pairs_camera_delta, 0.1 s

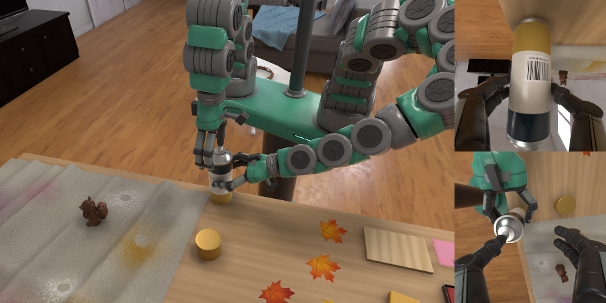R -33 2 752, 0 77 64, -33 60 -73, 78, tips 0 -49 145, 12 47 146, -12 47 146. L -13 63 857, -83 18 52, -33 60 -73, 59, tips 0 38 145, 12 -38 146, -12 -37 146. Camera 1452, 0 -77 -63

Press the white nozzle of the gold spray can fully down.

R: position x=-1 y=+6 z=+5 rotation rx=-0.1 ry=+0.0 rz=+0.0 thumb thumb_x=+0 thumb_y=+1 thumb_z=+0 index index_x=+0 index_y=+0 index_z=+0 middle middle_x=+0 middle_y=+0 middle_z=+0 | L: position x=+0 y=+0 z=+0 grip=-15 thumb thumb_x=+0 thumb_y=-29 thumb_z=-8 index index_x=+0 index_y=+24 index_z=-5 middle middle_x=+0 middle_y=+24 middle_z=-5
